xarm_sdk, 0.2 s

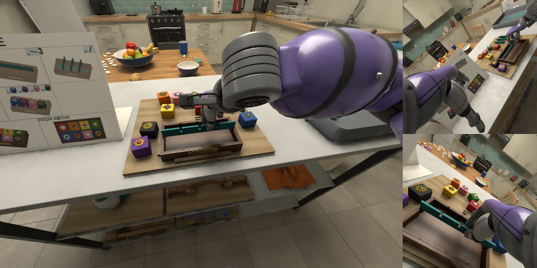R 481 -83 74, 6 3 -100, 100 -1 6, 0, tips 15 40 124, 24 54 126, 6 55 125, -10 38 62. L 362 363 274, 0 -1 -100, -91 42 0, 96, tips 15 12 123, 21 -106 124, 4 -106 125, -13 -107 122. Base. Head -10 46. Camera 205 -14 333, 68 -12 -72, -17 -99 0
right.set_servo_cartesian([480.7, -82.5, 73.6, 176.5, -1.9, 89.7])
right.set_gripper_position(0)
right.move_thumb(15.1, 39.7, 124.1)
right.move_index(24.0, 54.5, 125.5)
right.move_middle(5.6, 54.9, 124.8)
right.move_ring(-10.2, 38.3, 62.0)
left.set_servo_cartesian([362.5, 363.0, 274.4, -180.0, -0.3, -114.7])
left.set_gripper_position(850)
left.move_thumb(15.0, 12.0, 123.1)
left.move_index(21.1, -105.7, 124.2)
left.move_middle(4.0, -106.2, 125.3)
left.move_ring(-12.5, -106.9, 121.5)
base.move(0.0, 0.0, 0.0)
head.move(-9.7, 46.2)

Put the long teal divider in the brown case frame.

right.set_servo_cartesian([479.7, -82.3, 69.6, 176.6, -1.9, 89.7])
right.move_thumb(17.0, 55.9, 117.8)
right.move_index(22.0, 45.9, 122.3)
right.move_middle(5.3, 47.3, 121.1)
right.move_ring(-10.2, 38.2, 62.1)
left.set_servo_cartesian([362.5, 363.2, 274.4, -180.0, -0.3, -114.7])
